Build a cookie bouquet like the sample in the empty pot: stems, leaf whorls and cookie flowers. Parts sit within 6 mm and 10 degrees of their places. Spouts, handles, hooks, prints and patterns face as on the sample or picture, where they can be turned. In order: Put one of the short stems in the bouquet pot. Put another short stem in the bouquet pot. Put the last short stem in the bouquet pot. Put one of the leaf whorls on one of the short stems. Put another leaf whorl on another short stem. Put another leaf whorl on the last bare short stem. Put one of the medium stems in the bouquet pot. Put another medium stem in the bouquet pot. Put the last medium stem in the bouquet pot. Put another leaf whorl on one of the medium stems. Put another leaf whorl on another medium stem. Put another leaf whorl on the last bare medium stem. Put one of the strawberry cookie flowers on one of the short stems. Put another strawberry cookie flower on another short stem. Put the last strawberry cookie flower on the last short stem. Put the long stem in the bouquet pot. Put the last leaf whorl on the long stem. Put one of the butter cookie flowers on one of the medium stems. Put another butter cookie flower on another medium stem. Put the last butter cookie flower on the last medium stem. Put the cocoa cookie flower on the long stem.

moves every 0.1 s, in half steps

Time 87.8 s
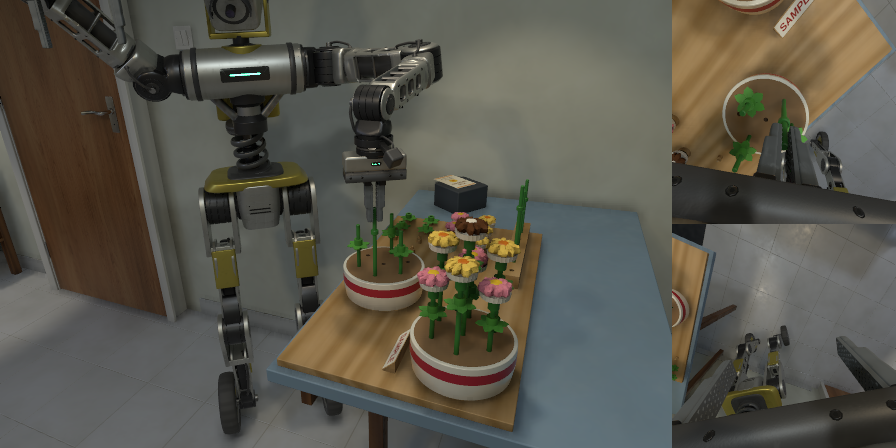C523 R390507472500600500402500481110e347477524 L512591462500600500400500492007e544526526

L500526500
L500516500
hold
hold
hold
L500500500
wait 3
L500500500500500500515
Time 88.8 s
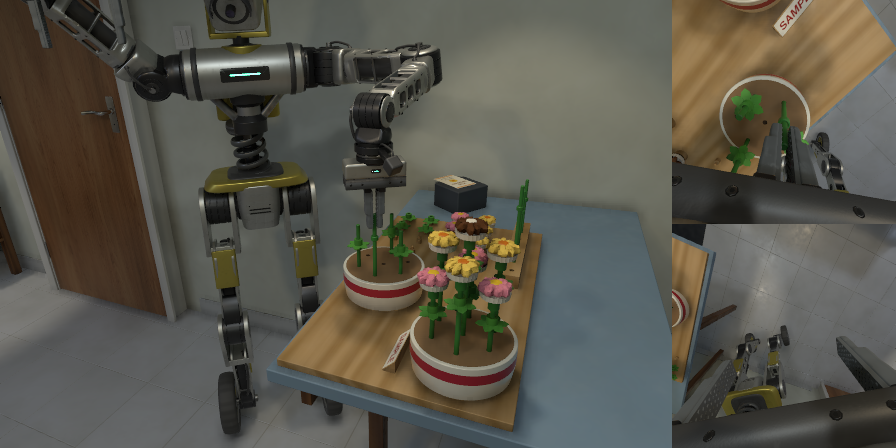C523 R390507472500600500402500481110e347477524 L512593462500600500400500492007e544528526

hold
hold
hold
L500496500
L500484500
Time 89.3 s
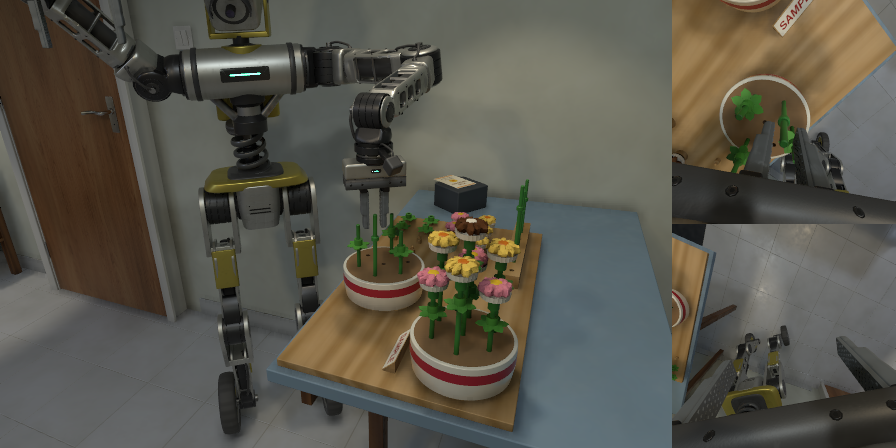C523 R390507472500600500402500481110e347477524 L512593462500600500400500492022e544528526

L501466498
L500444500
L510440507
L535460519
L561484531
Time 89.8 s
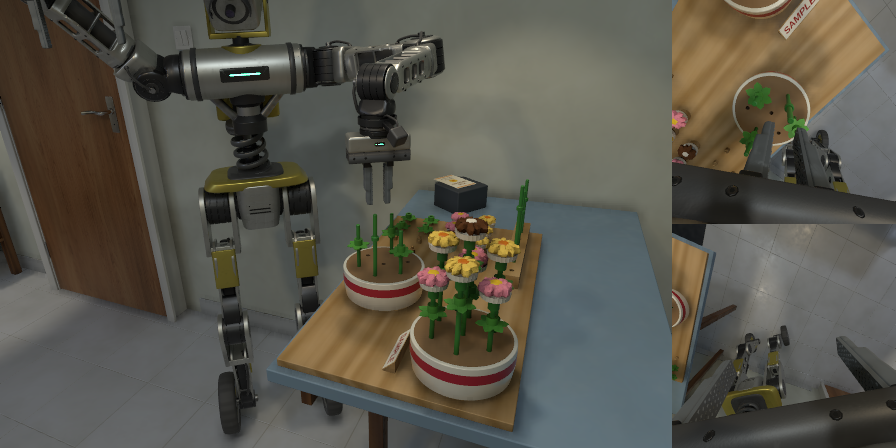C523 R389507472500600500402500481110e347477524 L516581463500600500400500492022e547523529

L581496540
L590502546
L590504549
L589506548
L590508546
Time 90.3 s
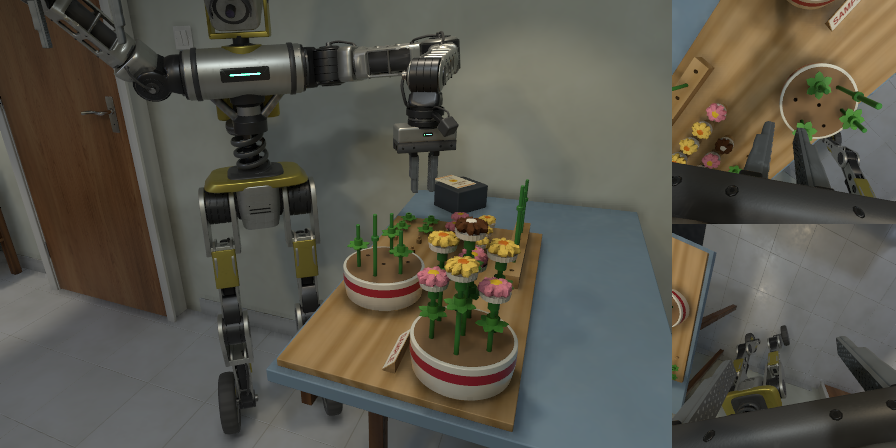C523 R390507472500600500402500481110e347477524 L540581476500600500400500492022e559524545

L590508546
L590508546e522500556
L590510546
L590510546
L591512547
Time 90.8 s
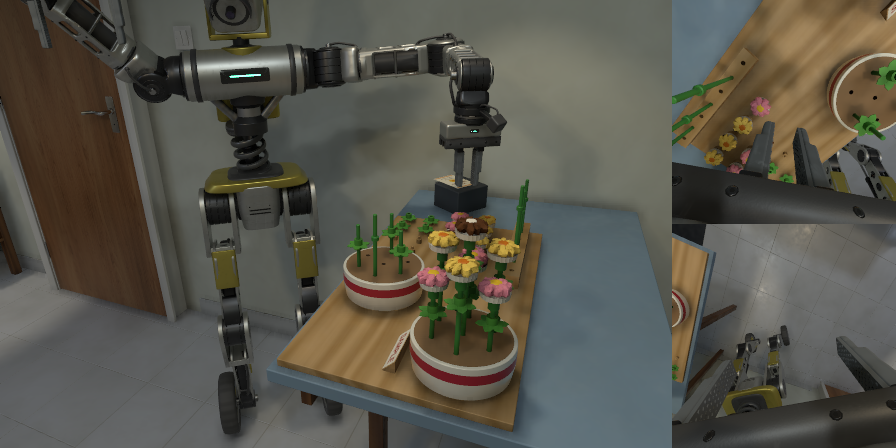C523 R390507472500600500402500481110e347477524 L565584489500600500400500492022e565526561

L590514546
L590514546
L590514546
L585516545
L580518542
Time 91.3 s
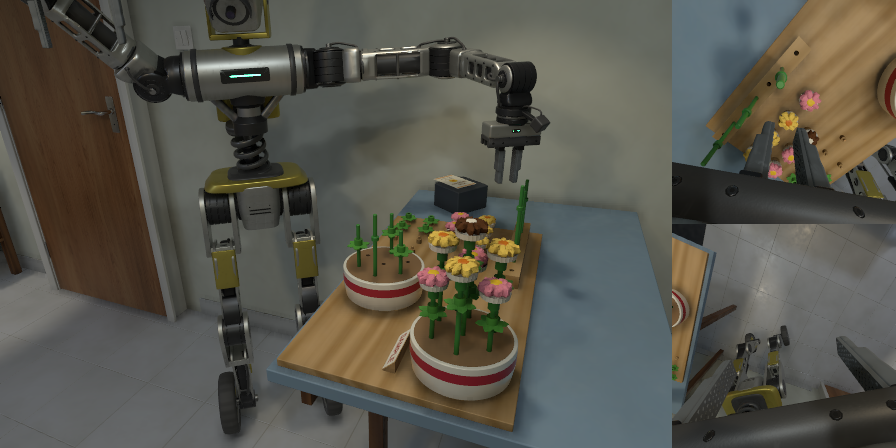C523 R390507472500600500402500481110e347477524 L590588502500600500400500492022e568529570

L570518535
L546516524
L524512511
L509506504
hold
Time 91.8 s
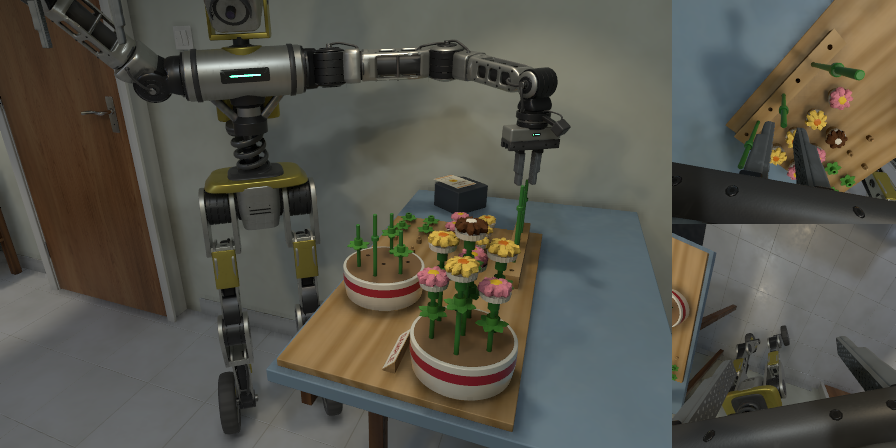C523 R390507472500600500402500481110e347477524 L601591508500600500400500492022e568530571

L500500500
hold
L500502500
L500512500
L501524498e499500494
L501538498e500502493
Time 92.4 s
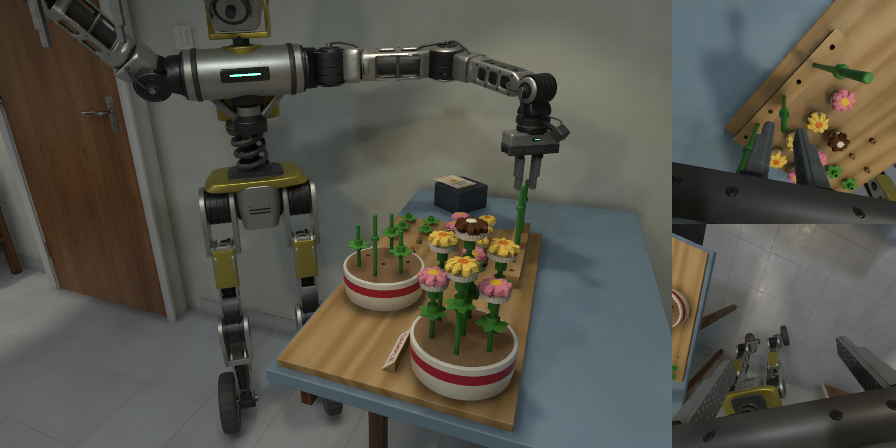C523 R390507472500600500402500481110e347477524 L601595507500600500400500492022e568530571

L500544500e500506493
L499534502
L500520500
hold
L500502500
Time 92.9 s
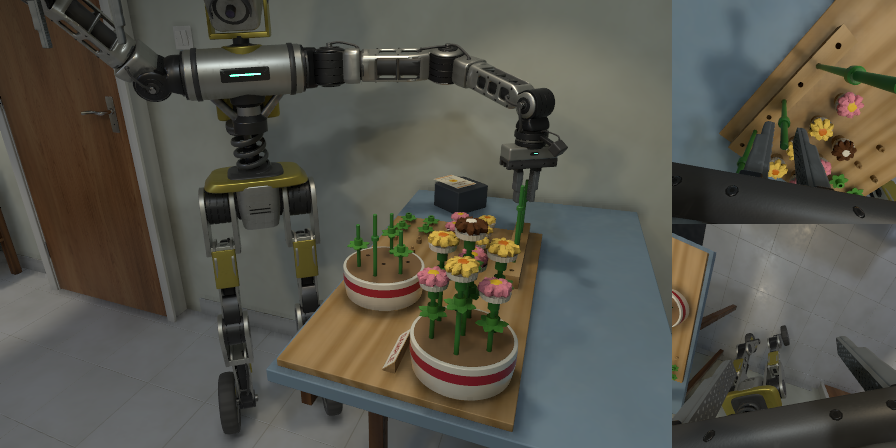C523 R390507472500600500402500481110e347477524 L601602507500600500400500492022e567531569

hold
hold
L500500500500500500484
hold
hold
hold
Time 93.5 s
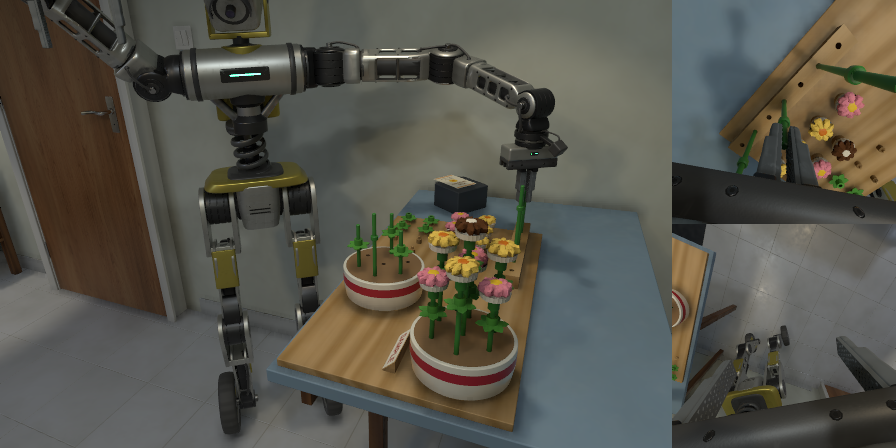C523 R390507472500600500402500481110e347477524 L601602507500600500400500492007e567531569

L500496500500500500497
L500482500
L500466500
L500452500
L491444499
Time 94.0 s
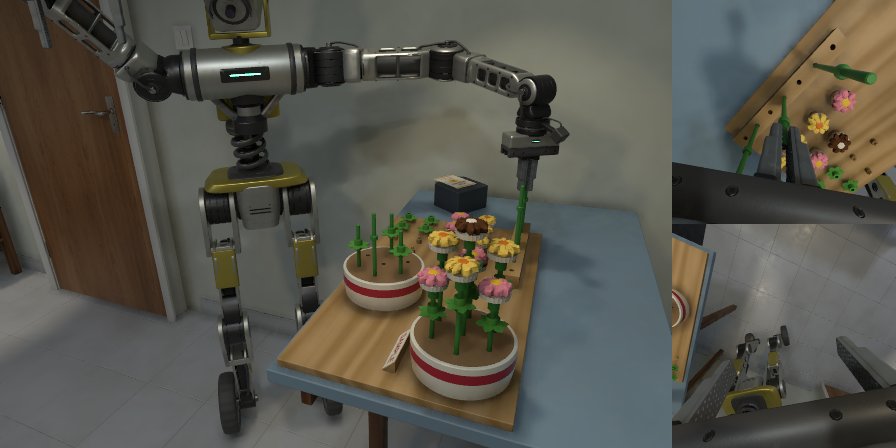C523 R390507472500600500402500481110e347477524 L601593507500600500400500492006e568530571

L473436494
L453434488
L433436481
L420440480
L414442478
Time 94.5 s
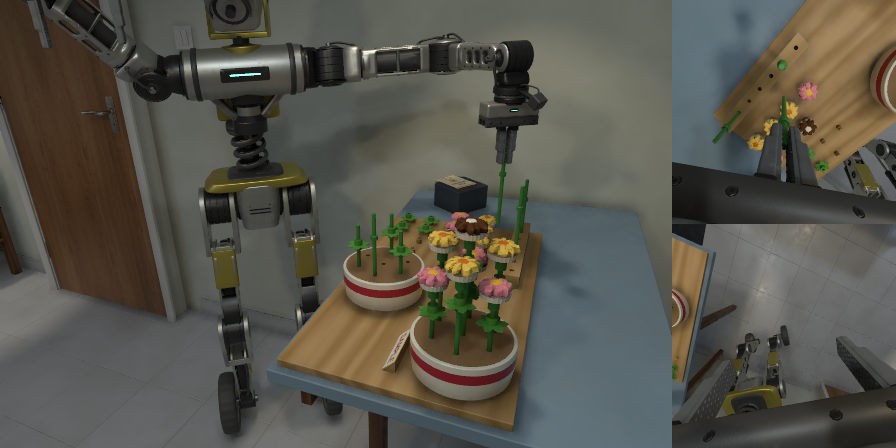C523 R390507472500600500402500481110e347477524 L584576503500600500400500492006e568527573

L412446477
L410448476
L409452477e495480475
L407454476e493474471
L406458475
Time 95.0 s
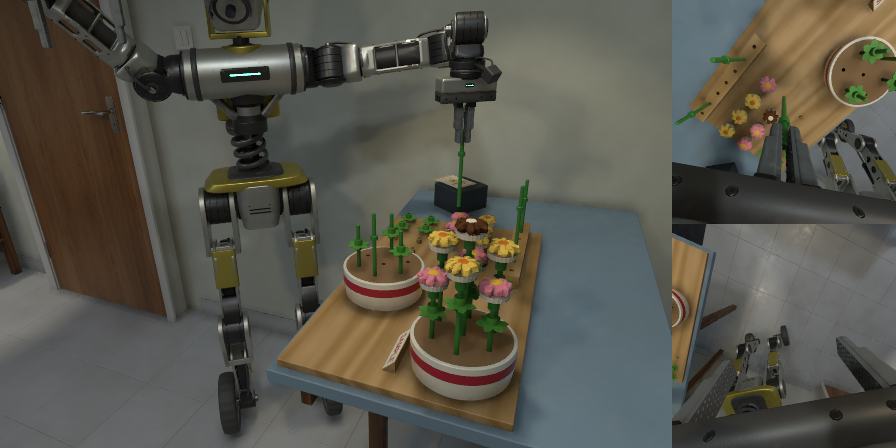C523 R390507472500600500402500481110e347477524 L559562497500600500400500492006e567522568

L405462477
L403466476
L401470475
L400480473
L400492473
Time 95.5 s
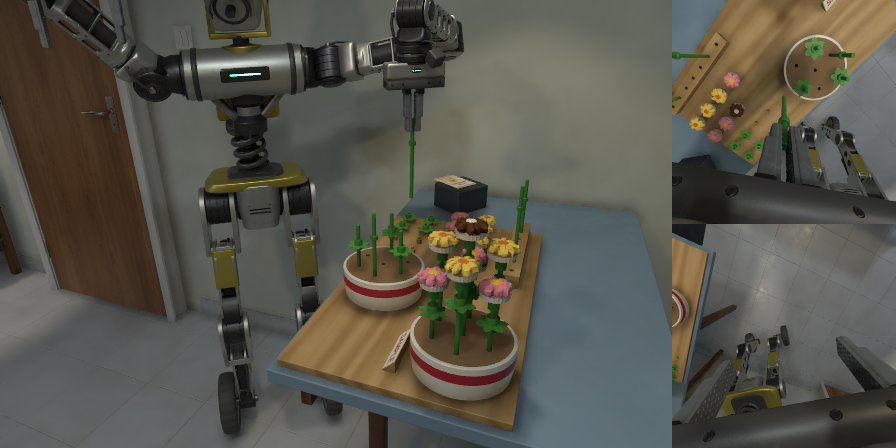C523 R390507472500600500402500481110e347477524 L531554490500600500400500492006e562516555

L401512475e472484445
L409536477e473494448
L424556480e479508457
L450576485e487520469
L471578493
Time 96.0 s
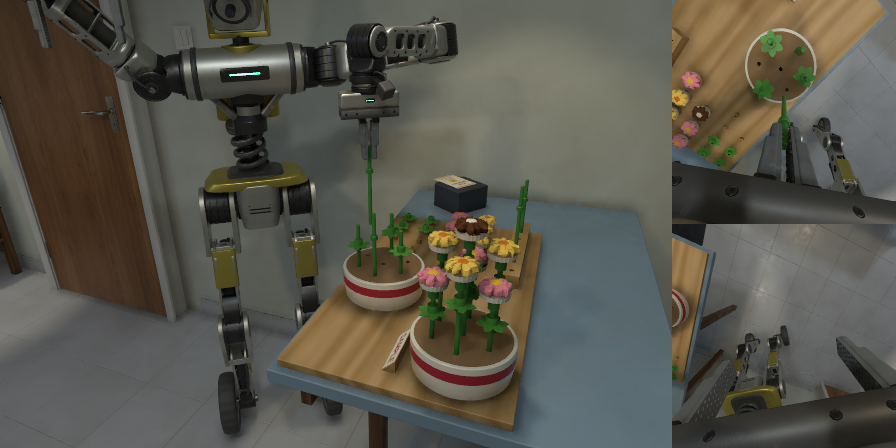C523 R389507472500600500402500481110e347477524 L511568484500600500400500492006e556516541

L489558498
L497534501
hold
hold
hold
hold
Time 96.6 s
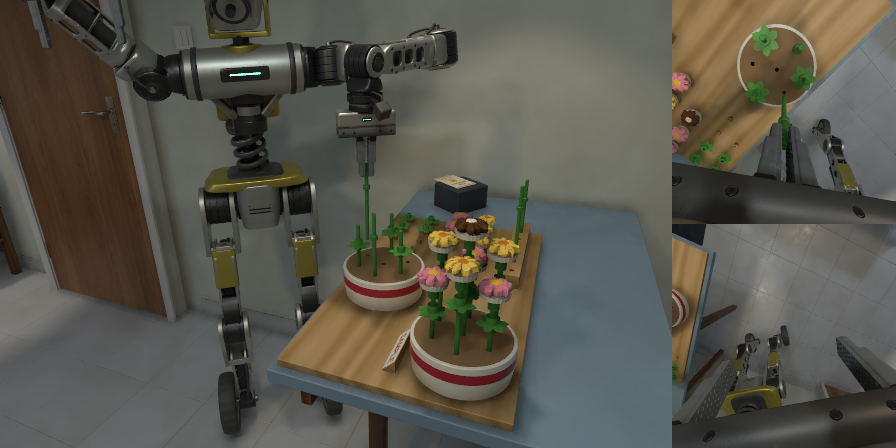C523 R390507472500600500402500481110e347477524 L510575484500600500400500492006e556520540

L501512498
L501524498
L500534500
L500538500
L500530500
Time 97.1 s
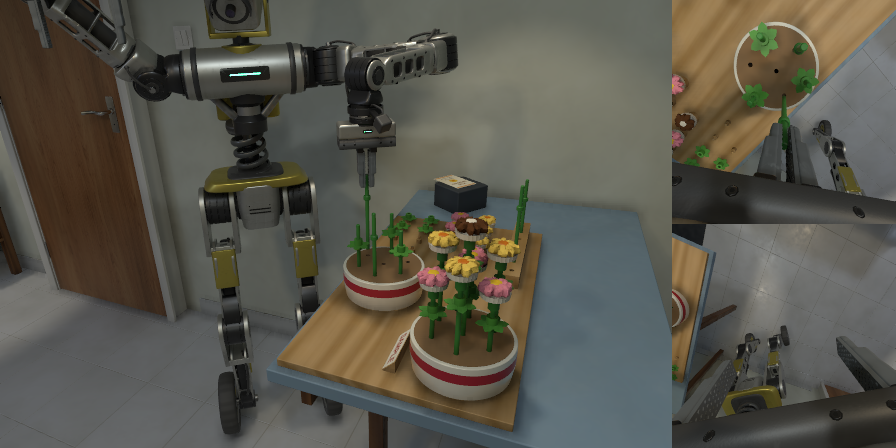C523 R390507472500600500402500481110e347477524 L510581484500600500400500492006e556523540

L500520500
L500516500
L500520500
L500528500
L500536500
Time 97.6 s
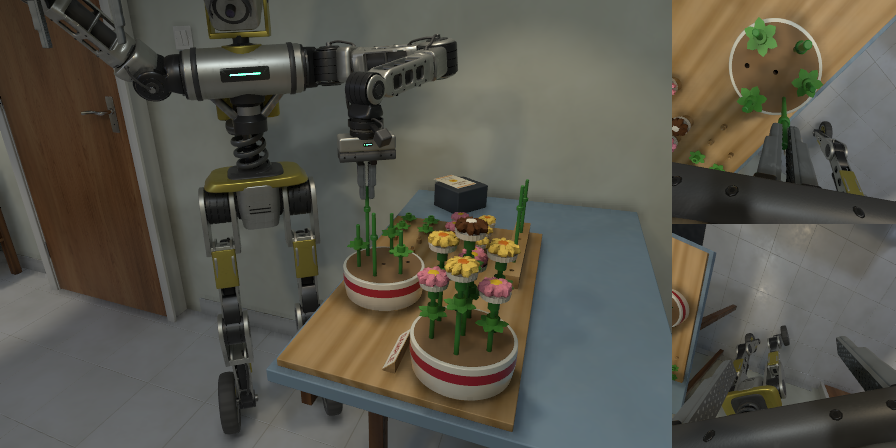C523 R390507472500600500402500481110e347477524 L510588484500600500400500492006e556525540

L500534500
L500526500
L500514500
L500504500
hold
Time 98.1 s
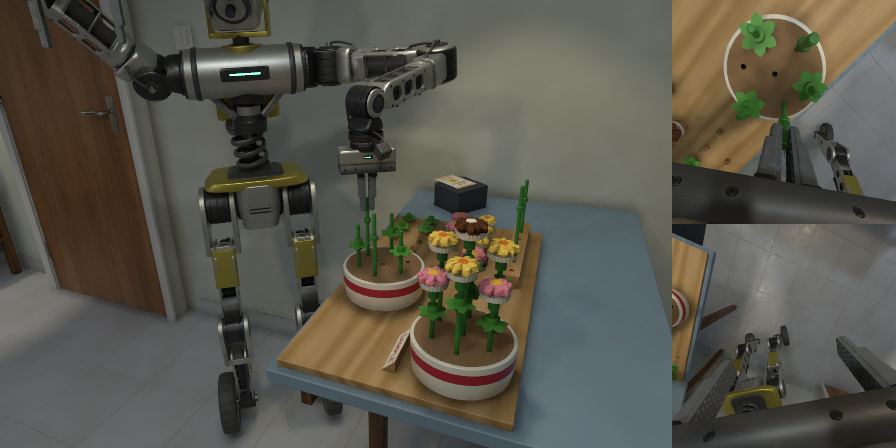C523 R389507472500600500402500481110e347477524 L510593484500600500400500492006e556527539

hold
hold
L500500500
hold
hold
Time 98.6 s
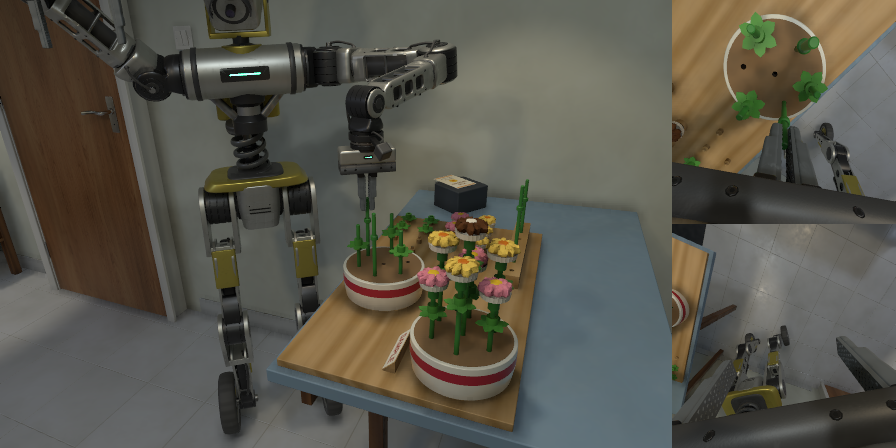C523 R390507472500600500402500481110e347477524 L510593484500600500400500492006e556527539

hold
L500500500500500500515
hold
hold
hold
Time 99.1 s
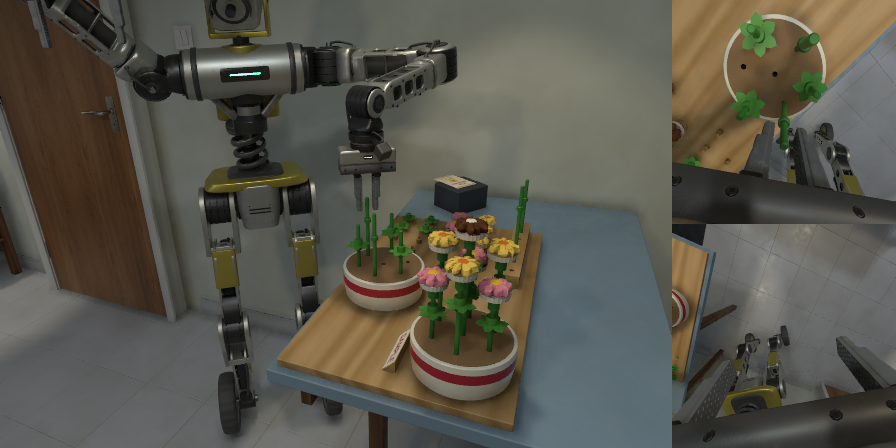C523 R390507472500600500402500481110e347477524 L510593484500600500400500492021e556527539

L500496500
L500482500
L500464500
L502444501
L517440507
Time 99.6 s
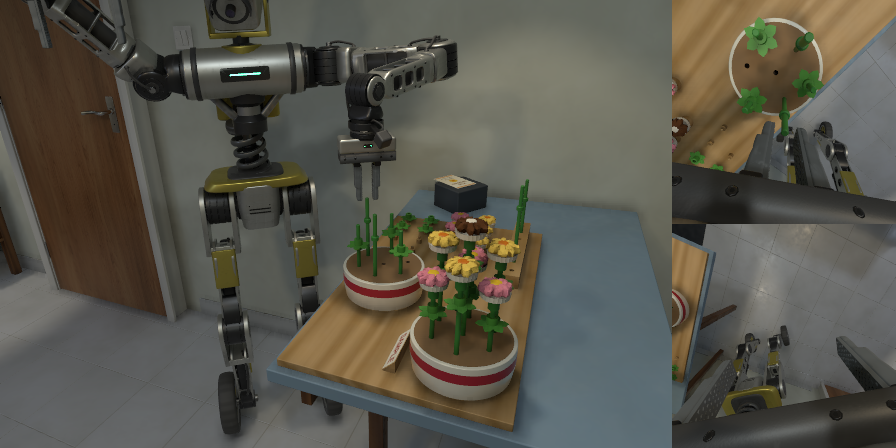C523 R390507472500600500402500481110e347477524 L510585484500600500400500492021e556525540

L549462521
L574486533
L591498540
L597502541
L599506543
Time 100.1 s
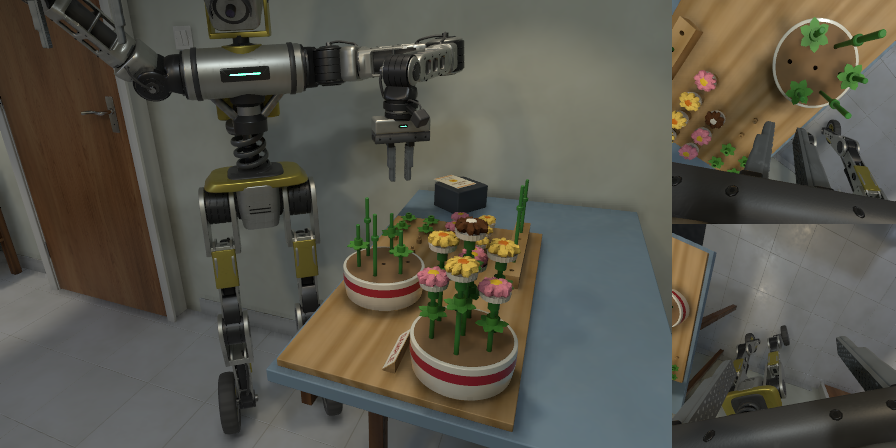C523 R390507472500600500402500481110e347477524 L531580493500600500400500492021e564525557

L599508543
L599508543
L599508543
L599508543
L599510540
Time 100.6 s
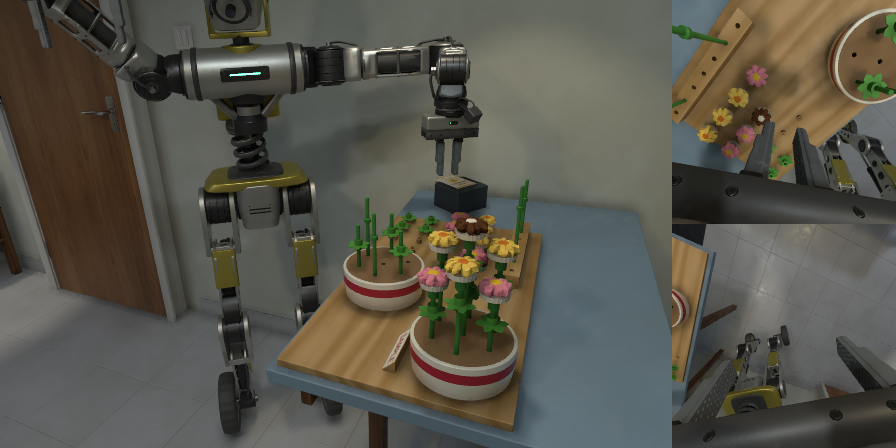C523 R390507472500600500402500481110e347477524 L559583505500600500400500492021e568528576

L599510540
L599512543
L599512543
L597512541
L597514541
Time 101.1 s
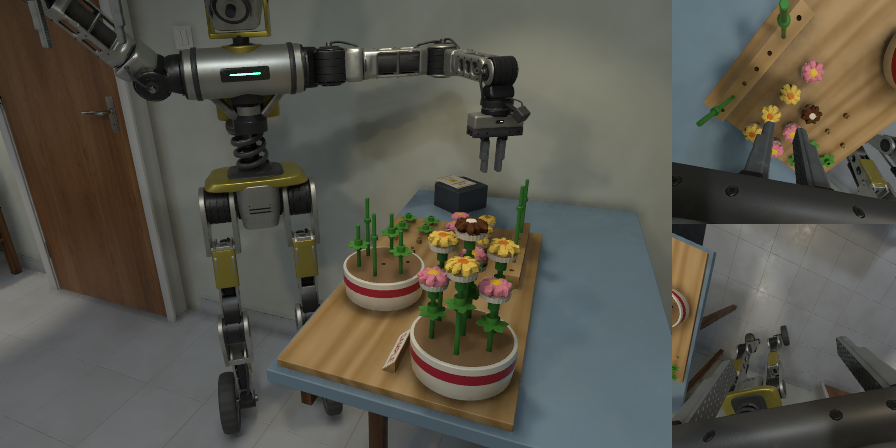C523 R390507472500600500402500481110e347477524 L586586517500600500400500492021e568530586

L596516540
L592518538
L579518534
L553518521
L528514512
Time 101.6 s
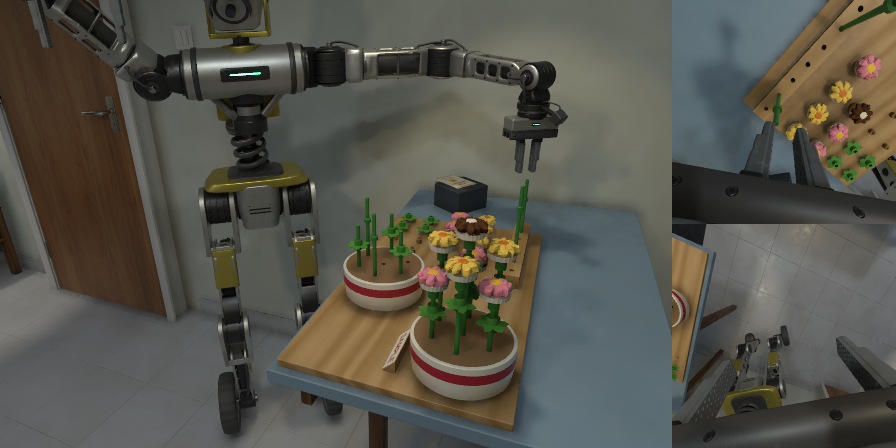C523 R390507472500600500402500481110e347477524 L609591526500600500400500492021e568530586

hold
L503500499
hold
hold
L499510497
L499522497
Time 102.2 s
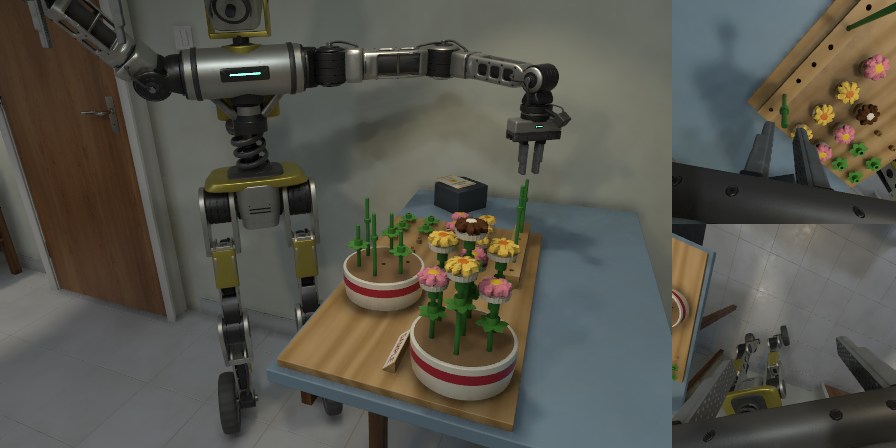C523 R390507472500600500402500481110e347477524 L610592527500600500400500492021e568531585

L500536500
L500544500
L500538500
L500524500
L500512500
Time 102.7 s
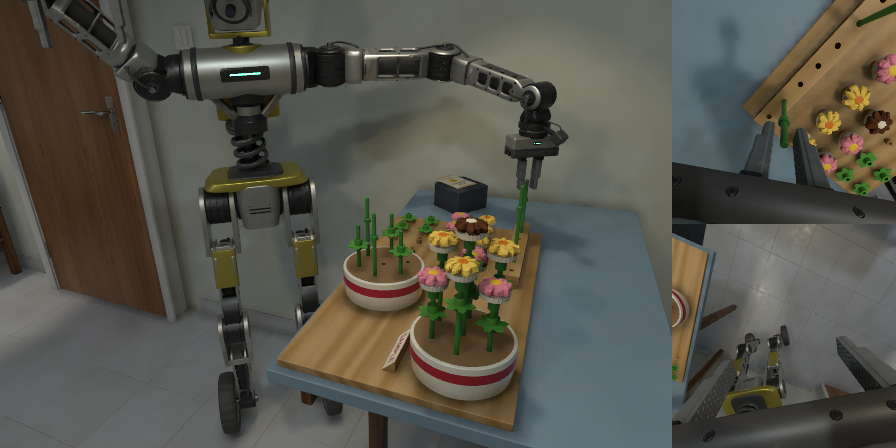C523 R390507472500600500402500481110e347477524 L610602526500600500400500492021e568532583

hold
hold
hold
L500498500500500500485
hold
L500500500
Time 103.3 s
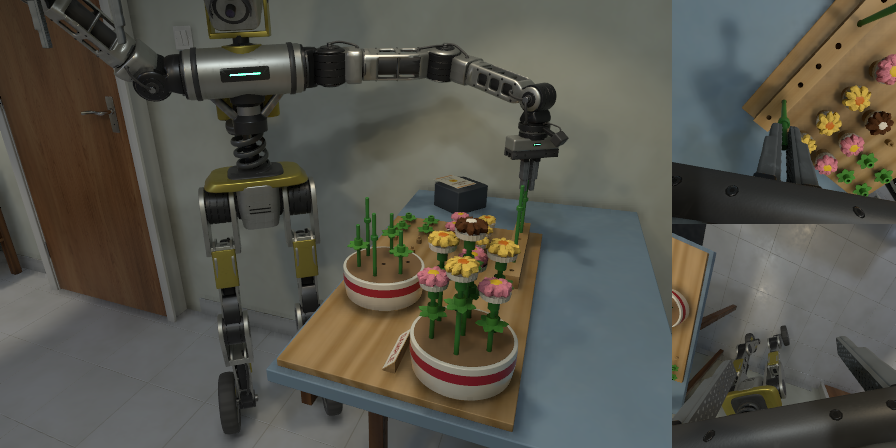C523 R390507472500600500402500481110e347477524 L610602526500600500400500492007e568532583

hold
L500494500
L500482500500500500497
L500466500500500500504
L500454500
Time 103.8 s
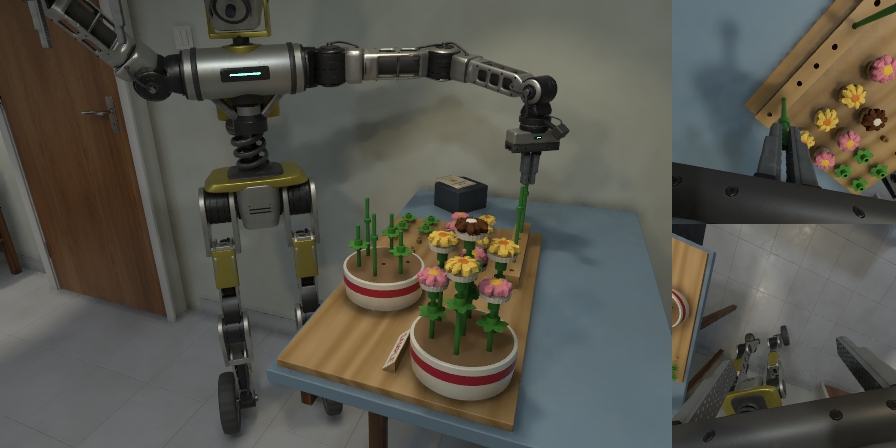C523 R390507472500600500402500481110e347477524 L610597526500600500400500492007e568531584

L493450496
L482450488
L461456476
L436466459
L422474448
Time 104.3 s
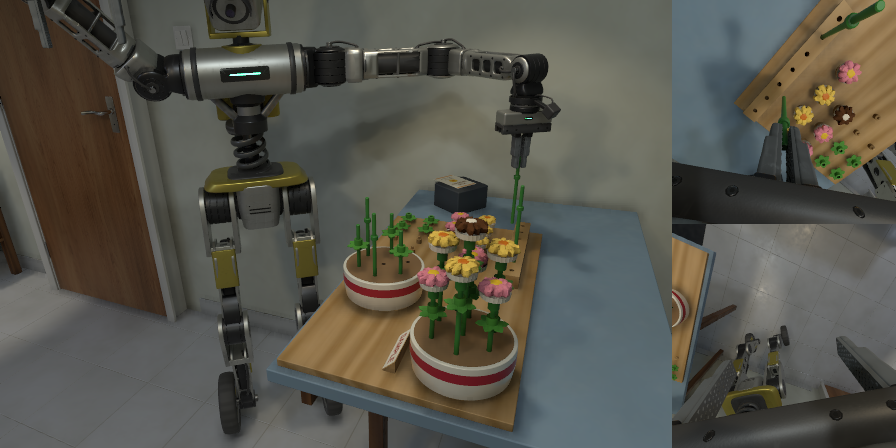C523 R390507472500600500402500481110e347477524 L599585519500600500400500492007e568530585

L417478444
L416480446
L418482447
L418482447
L416482446e496492456
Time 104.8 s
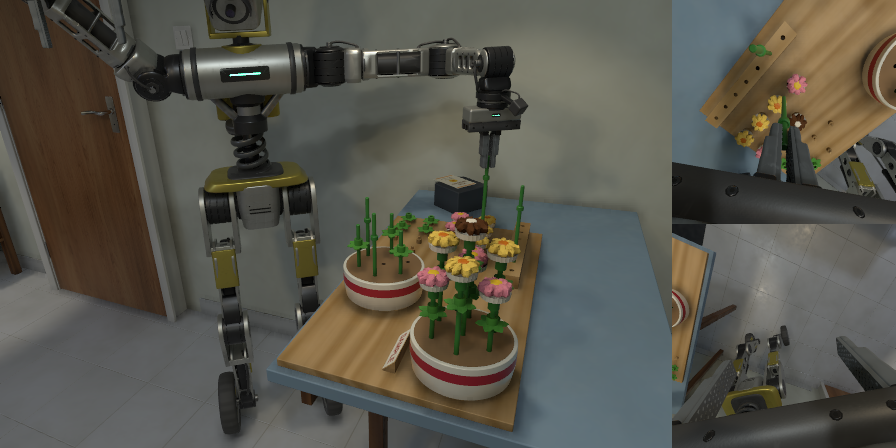C523 R390507472500600500402500481110e347477524 L576579504500600500400500492007e568530577

L416484446e495488451
L416486446e491490446
L417486444
L417486444
L416488446
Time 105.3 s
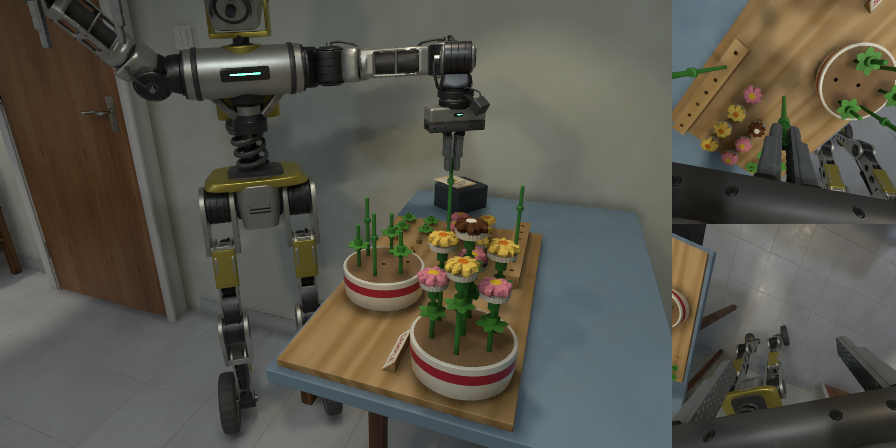C523 R390507472500600500402500481110e347477524 L553575489500600500400500492007e566527561

L416490446
L418492447
L423496450
L437500460
L460504473e480492465
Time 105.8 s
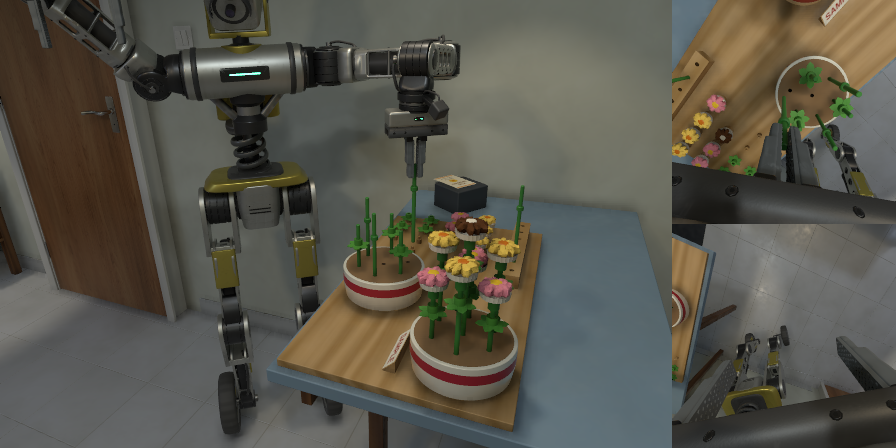C523 R389507472500600500402500481110e347477524 L532574476500600500400500492007e558526544

L478506485
hold
hold
hold
hold
L501512498
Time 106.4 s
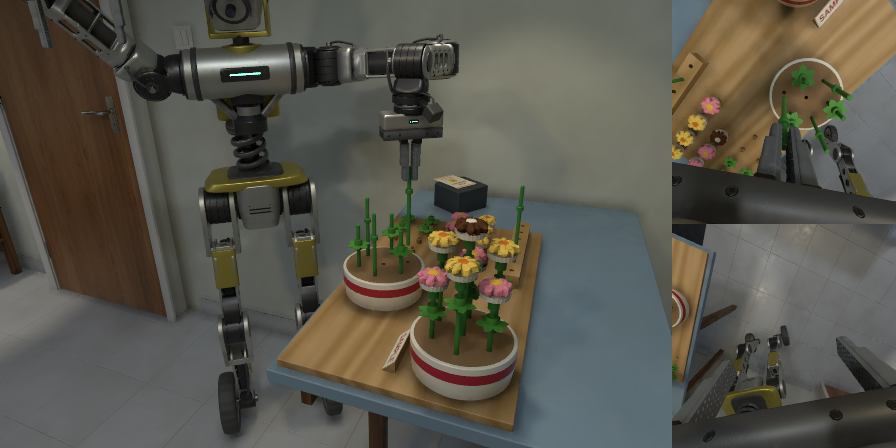C523 R390507472500600500402500481110e347477524 L531575475500600500400500492007e557525542

L501524498
L501534498
L500540500
L500532500
L500520500
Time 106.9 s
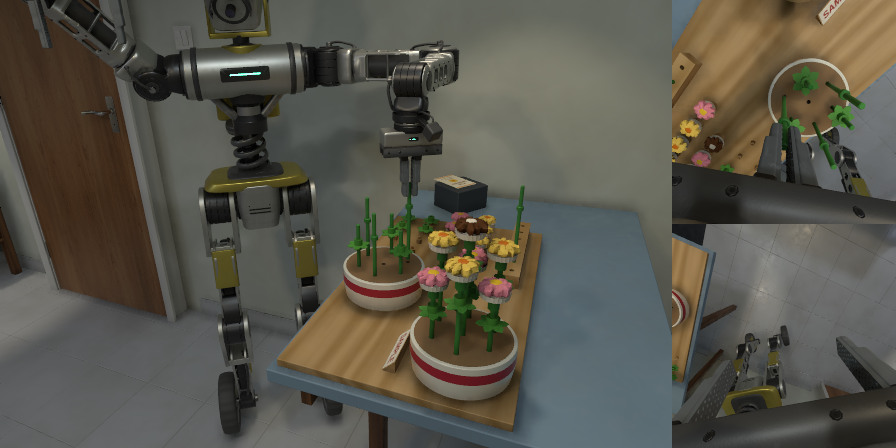C523 R390507472500600500402500481110e347477524 L531583475500600500400500492006e557529542

L500516500
L500518500
L500528500
L500536500
L500534500
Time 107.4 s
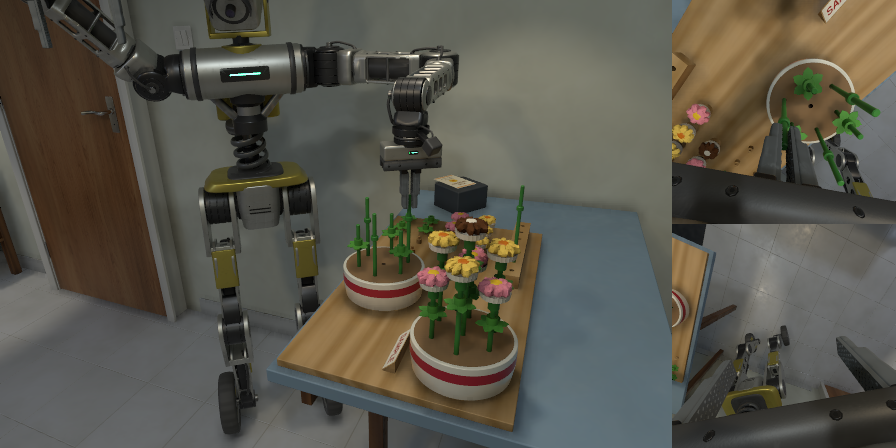C523 R390507472500600500402500481110e347477524 L531590475500600500400500492006e557531542

L500526500
L500514500
hold
hold
hold
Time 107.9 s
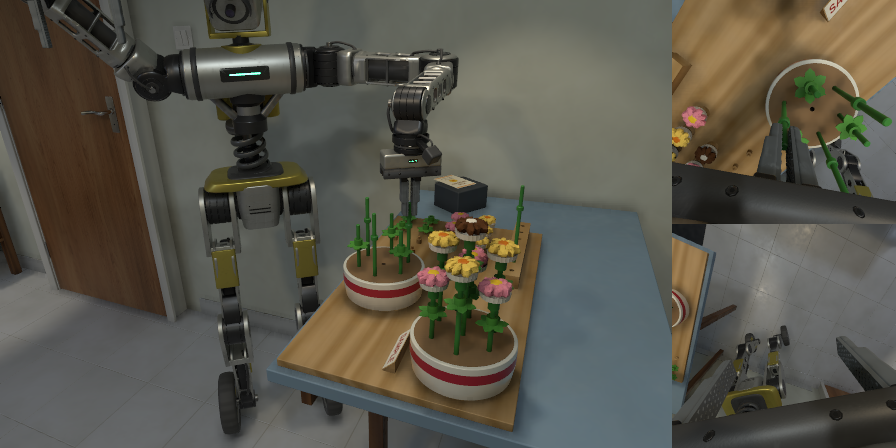C523 R389507472500600500402500481110e347477524 L531593475500600500400500492006e557533541

L500500500
hold
hold
hold
L500500500500500500521
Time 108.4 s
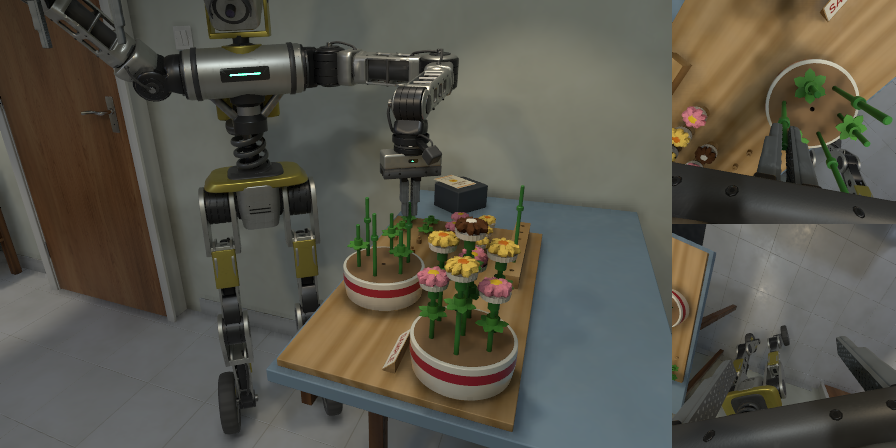C523 R390507472500600500402500481110e347477524 L531593474500600500400500492006e557533541

hold
hold
hold
L500496500
L500486500
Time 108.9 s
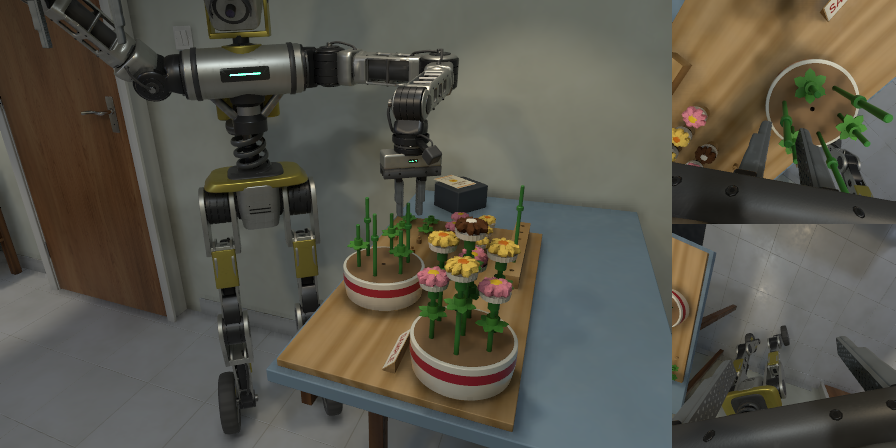C523 R390507472500600500402500481110e347477524 L531593474500600500400500492027e557533541

L500468500
L500446500
L502446508
L509476533
L518510556
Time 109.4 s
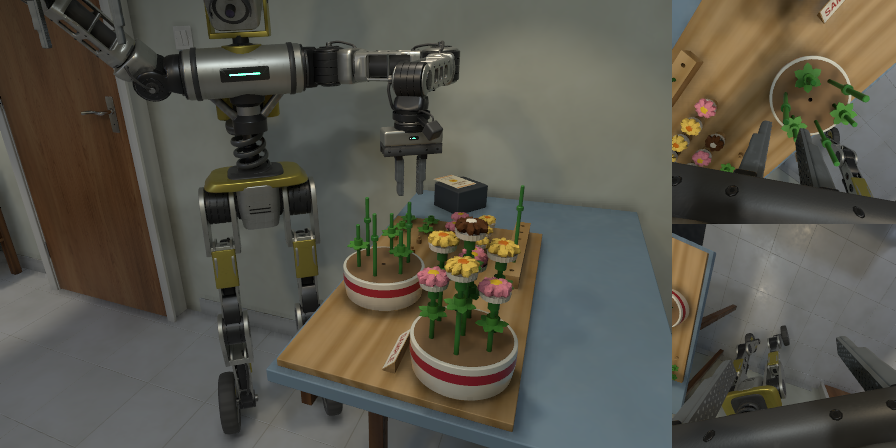C523 R389507472500600500402500481110e347477524 L532583478500600500400500492027e559529545

L523532573
L526544583
L528548587
L527550586
L525552584
